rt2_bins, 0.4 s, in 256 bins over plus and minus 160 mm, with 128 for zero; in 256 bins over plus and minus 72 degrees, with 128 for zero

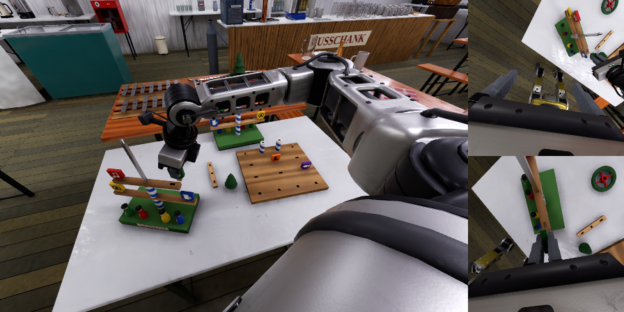R 434 -110 239, 22 21 -95, 69 -72 0, 9. L 385 120 502, 0 0 -100, 0 -100 0, 110. Base. Head -38 45. Camera 104 -50 597, 56 -43 -71, -61 -79 0

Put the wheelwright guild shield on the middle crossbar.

0 142 142 116 127 128 129 255 128 128 128 128 128 128 0 128 128 128 128 128
